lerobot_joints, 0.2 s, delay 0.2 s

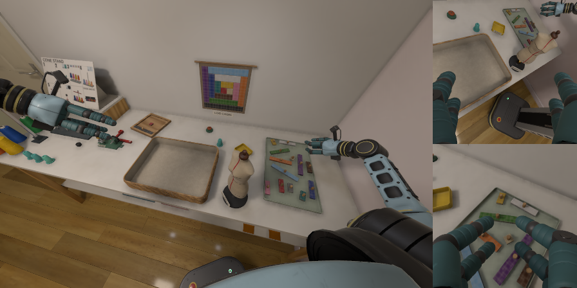R joints -28 48 41 88 84 -51 49, 441 -608 184, 77 4 -63, 4 -100 0, 25, tips 19 -20 131, 19 20 131, -19 20 131, -19 -20 131. L joints 75 51 -49 84 -63 90 -108, 522 174 435, 2 -74 -68, -82 -40 41, 112, tips 19 66 131, 19 -66 131, -19 -66 131, -19 66 131. Torso joints 776. Base. Camera 129 -26 696, 65 -21 -73, -31 -95 0
{"right_j1.pos": -27.7, "right_j2.pos": 47.9, "right_j3.pos": 41.0, "right_j4.pos": 87.6, "right_j5.pos": 84.0, "right_j6.pos": -50.9, "right_j7.pos": 49.2, "right_grip.pos": 22, "right_thumb_x.pos": 18.6, "right_thumb_y.pos": -20.3, "right_thumb_z.pos": 131.2, "right_index_x.pos": 18.6, "right_index_y.pos": 20.4, "right_index_z.pos": 131.3, "right_middle_x.pos": -18.6, "right_middle_y.pos": 20.3, "right_middle_z.pos": 131.1, "right_ring_x.pos": -18.6, "right_ring_y.pos": -20.4, "right_ring_z.pos": 131.3, "left_j1.pos": 74.7, "left_j2.pos": 50.7, "left_j3.pos": -49.1, "left_j4.pos": 84.0, "left_j5.pos": -63.5, "left_j6.pos": 90.0, "left_j7.pos": -108.4, "left_grip.pos": 100, "left_thumb_x.pos": 18.6, "left_thumb_y.pos": 66.1, "left_thumb_z.pos": 131.0, "left_index_x.pos": 18.6, "left_index_y.pos": -66.1, "left_index_z.pos": 131.0, "left_middle_x.pos": -18.6, "left_middle_y.pos": -66.1, "left_middle_z.pos": 131.0, "left_ring_x.pos": -18.6, "left_ring_y.pos": 66.2, "left_ring_z.pos": 131.0, "t1.pos": 776.0, "forward.pos": 0.0, "left.pos": 0.0, "turn_left.pos": 0.0}

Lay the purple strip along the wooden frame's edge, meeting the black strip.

{"right_j1.pos": -9.5, "right_j2.pos": 46.8, "right_j3.pos": 27.8, "right_j4.pos": 60.8, "right_j5.pos": 92.3, "right_j6.pos": -51.6, "right_j7.pos": 22.5, "right_grip.pos": 22, "right_thumb_x.pos": 18.6, "right_thumb_y.pos": -20.4, "right_thumb_z.pos": 131.1, "right_index_x.pos": 18.6, "right_index_y.pos": 20.5, "right_index_z.pos": 131.2, "right_middle_x.pos": -18.6, "right_middle_y.pos": 21.2, "right_middle_z.pos": 131.0, "right_ring_x.pos": -18.6, "right_ring_y.pos": -21.0, "right_ring_z.pos": 131.2, "left_j1.pos": 74.7, "left_j2.pos": 50.8, "left_j3.pos": -49.1, "left_j4.pos": 84.0, "left_j5.pos": -63.4, "left_j6.pos": 90.0, "left_j7.pos": -108.4, "left_grip.pos": 100, "left_thumb_x.pos": 18.6, "left_thumb_y.pos": 66.1, "left_thumb_z.pos": 131.0, "left_index_x.pos": 18.6, "left_index_y.pos": -66.2, "left_index_z.pos": 131.0, "left_middle_x.pos": -18.6, "left_middle_y.pos": -66.2, "left_middle_z.pos": 131.0, "left_ring_x.pos": -18.6, "left_ring_y.pos": 66.2, "left_ring_z.pos": 131.0, "t1.pos": 776.0, "forward.pos": 0.2, "left.pos": 0.1, "turn_left.pos": 0.0}
